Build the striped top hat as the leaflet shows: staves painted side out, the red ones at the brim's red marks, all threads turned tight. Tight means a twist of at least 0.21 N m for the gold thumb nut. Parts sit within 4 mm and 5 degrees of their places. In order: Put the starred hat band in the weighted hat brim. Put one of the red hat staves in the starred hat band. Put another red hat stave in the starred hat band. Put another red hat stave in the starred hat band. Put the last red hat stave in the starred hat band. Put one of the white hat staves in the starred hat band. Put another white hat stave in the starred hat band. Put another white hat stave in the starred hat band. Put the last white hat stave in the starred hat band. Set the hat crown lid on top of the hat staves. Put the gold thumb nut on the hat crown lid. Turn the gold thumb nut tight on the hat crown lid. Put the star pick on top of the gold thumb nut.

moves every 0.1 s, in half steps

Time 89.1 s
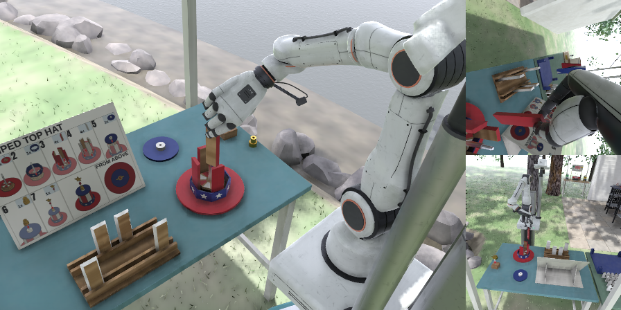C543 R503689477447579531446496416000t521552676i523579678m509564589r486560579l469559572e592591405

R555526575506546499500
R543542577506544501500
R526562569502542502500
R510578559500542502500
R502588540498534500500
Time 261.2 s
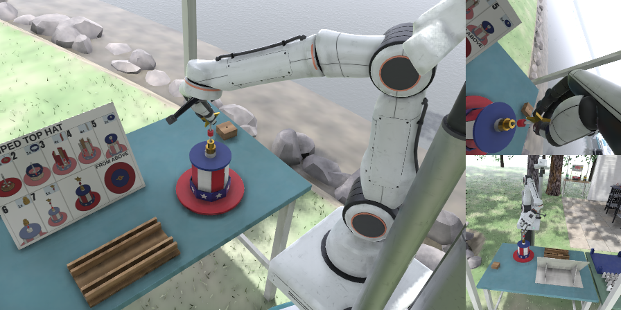C543 R498690491535590526448495585003t521552676i534577678m509577678r485561580l469560572e584591408

Rt500499500i500503500m500503500
Rt500498500i500503500m500503500
R502496502t500491500i500510500m500509500r500499502l501498504
Rt500489500i500512500m500512500r500497509l500498504
Rr500499507l501497508
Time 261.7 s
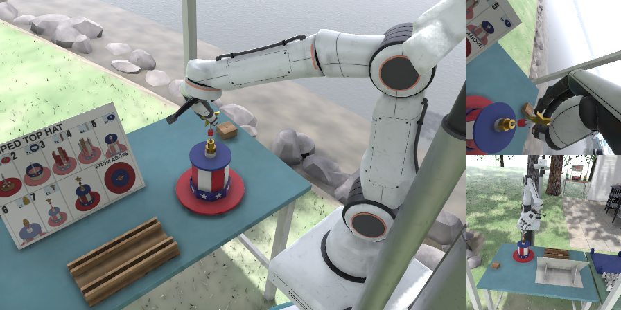C543 R498690491535590526448495585020t521545676i534587678m509587677r486559583l469558575e584591408

Ri500505500r500499504l500499505
Ri500502500r500500503l501500505
Rr500500503l501500502
R502492500t500495500i500505500m500505500r500500503l501500502
R502480500t500490500i500510500m500511500r500500503l500500502
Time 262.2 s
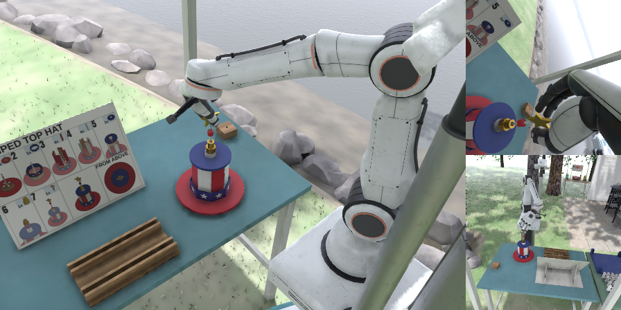C543 R498690491535590526448495585031t521540676i534593678m509593678r486559590l469557582e584591408

R502466500t500486500i500514500m500515500r500500503l500500502
R502450500i500511500
R506438497m500505500r500499502l501499501
R509432493l501499501
R516434486
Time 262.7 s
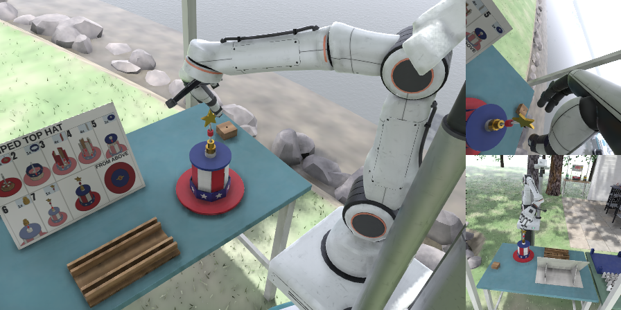C543 R499677491534590526448495585060t521526676i534607678m509607678r486558593l469556584e589591405

R525436478
R531444475500502498500
R531456473
R525470478
R520480483
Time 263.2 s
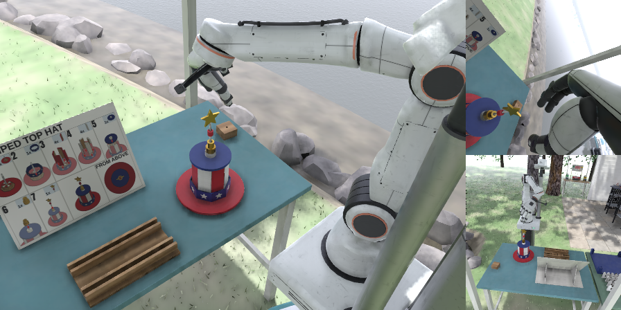C543 R506664484534590527448495585060t521526676i534607678m509607678r486557594l470556584e599591401

R513488490
hold
hold
hold
hold
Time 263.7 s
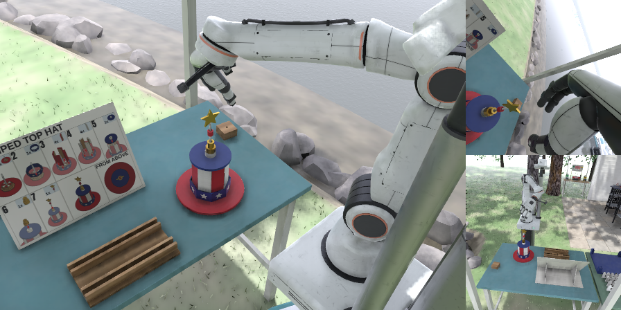C543 R507663483535590526448495585060t521526676i534607678m509607678r486557594l470556584e600591400

hold
hold
hold
hold
hold
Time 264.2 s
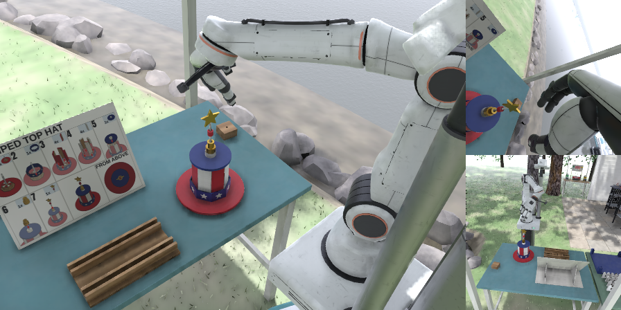C543 R507663483535590526448496585060t521526676i534607678m509607678r486557594l470556584e600591400

hold
hold
hold
hold
hold
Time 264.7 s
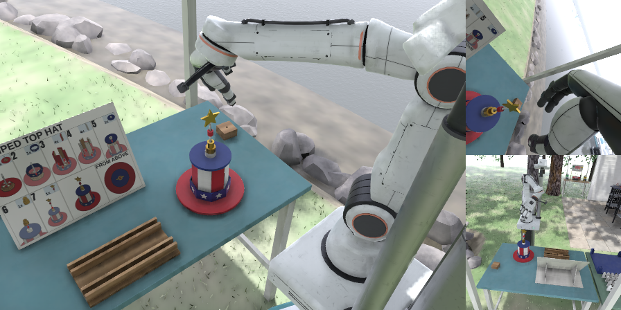C543 R507663483535590526448496585060t521526676i534607678m509607678r486557594l470556584e600591400

done
